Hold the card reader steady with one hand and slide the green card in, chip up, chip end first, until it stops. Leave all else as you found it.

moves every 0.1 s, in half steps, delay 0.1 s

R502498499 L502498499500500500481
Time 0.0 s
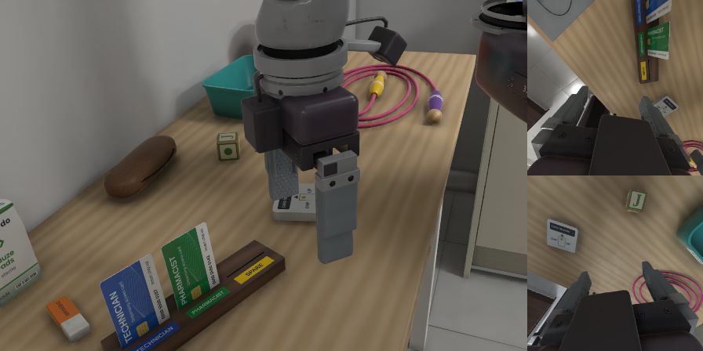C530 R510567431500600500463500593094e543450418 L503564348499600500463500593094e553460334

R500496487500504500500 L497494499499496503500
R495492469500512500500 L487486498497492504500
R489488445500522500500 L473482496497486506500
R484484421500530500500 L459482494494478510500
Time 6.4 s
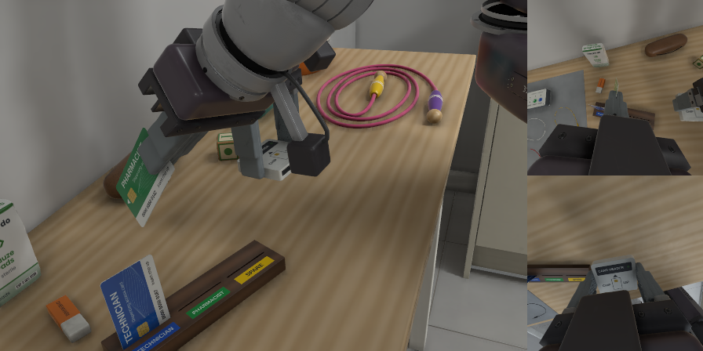C530 R496572391505600496559500580070e530456399 L472549356437568537571530564000e557461325

R487486489497520499500 L565514491502554521500
R488484490499520498500 L568514492502552526500
R488484490499520498500 L569512494503550532500
R490486489496522497500 L567508495503548537500
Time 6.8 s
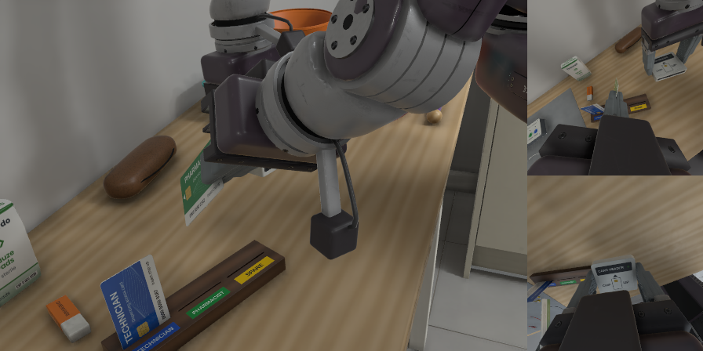C530 R493569389506600493571500571070e530455399 L486553354446558561583545532000e558464317

R490486489496520497500 L562510497503544541500
R489486492497518499500 L555508501503540546500
R492490493497514499500 L549508504503536553500
R495492496499510498500 L541510506500532556500
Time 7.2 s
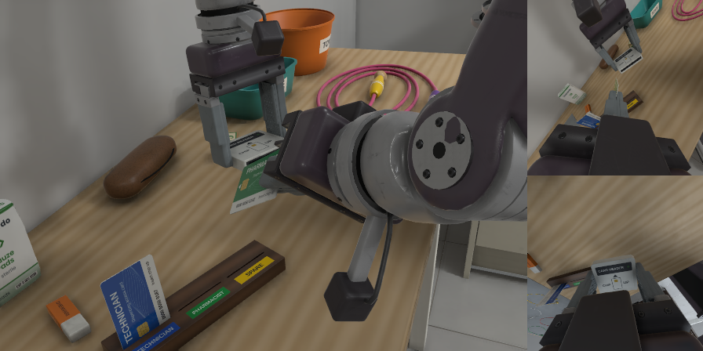C530 R490566387507599490580500559070e529455399 L498554354452541578571570507000e557471311

L535512511499530559500
R501496497 L529514517497528560500
L520516521498524557500
L516518526499522555500
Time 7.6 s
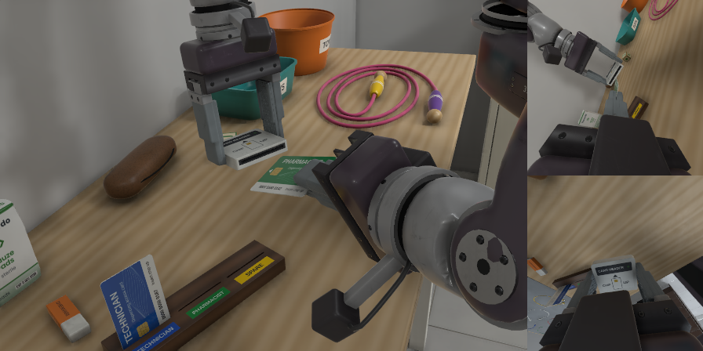C530 R490566387507599490582500557070e529455399 L505557357457522588535593493000e554482309

L510514524499518541500
L507510519499512528500
R503498501 L506506511
L504500503500500504500
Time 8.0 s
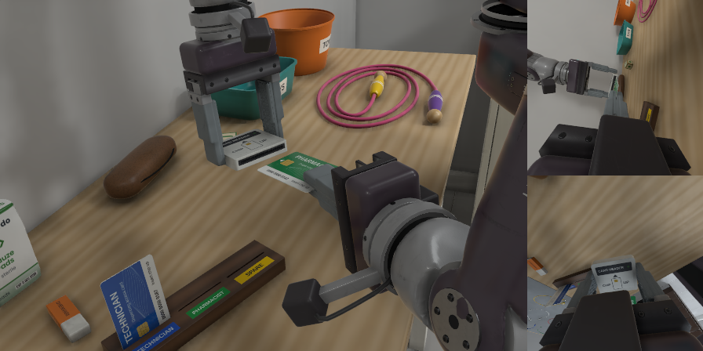C530 R490566387507599490582500557070e529455399 L507561362463512592508599490000e552489311

hold
L502498499500500500500
L500500500
L490498507
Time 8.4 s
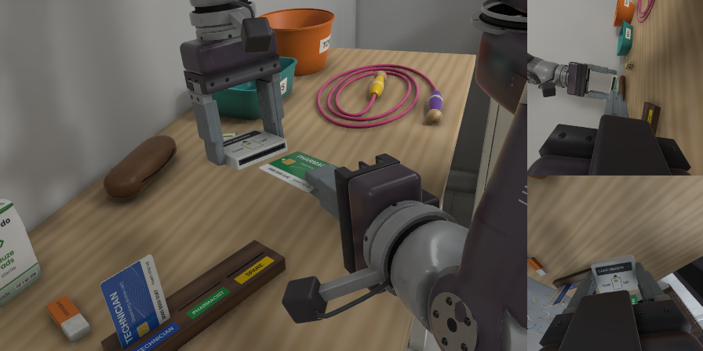C530 R490566387507599490582500557070e529455399 L507561362463512592507599490000e552490311

L480496513498500501500
L482496514
L490498512
hold
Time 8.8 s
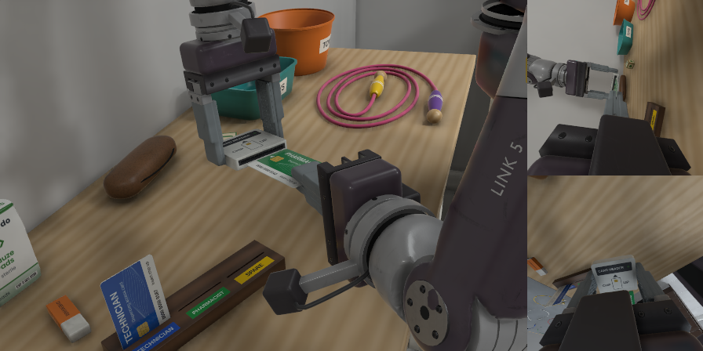C530 R490566387507599490582500557070e529455399 L503560365463512592507599489000e551490313

hold
hold
L502496499
L501496502
L498498505
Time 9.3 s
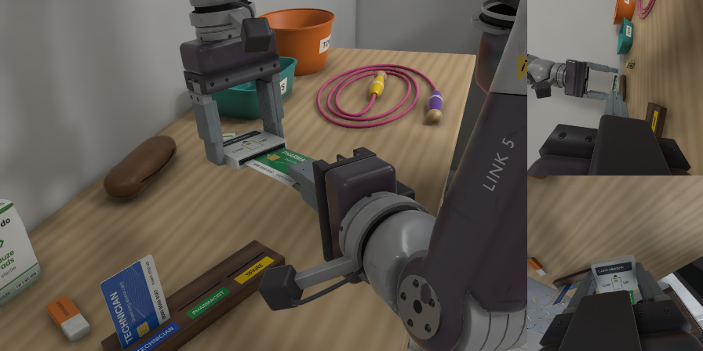C530 R490566387507599490582500557070e529455399 L503560365463513592507599489000e551490313

L497500508
hold
L501498502
hold
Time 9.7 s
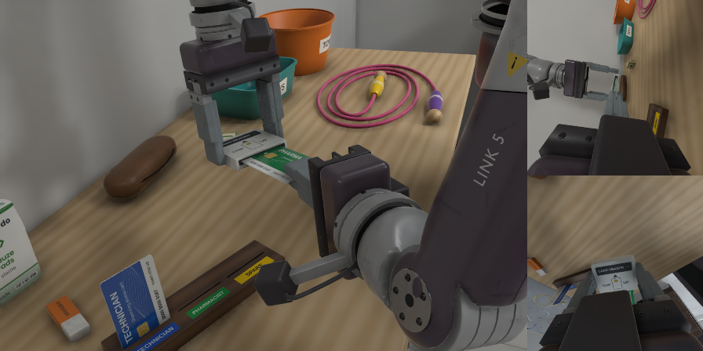C530 R490566387507599490582500557070e529455399 L502560367463513592507599489000e550490314

hold
L498498505
L495500512
L490502516
L488502520
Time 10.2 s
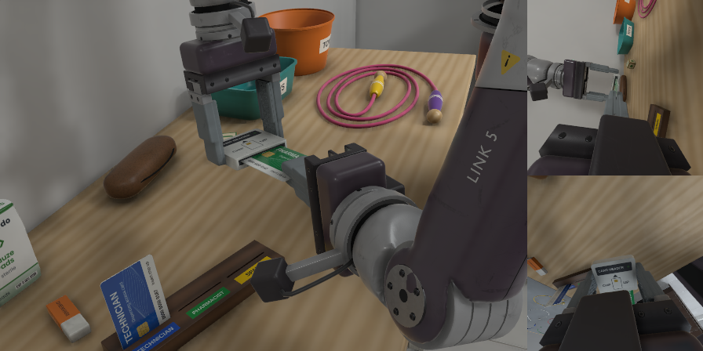C530 R490566387507599490582500557070e529455399 L501561368463513592507599489000e550491316

L487502523
L487502523
L489502522
L488500520
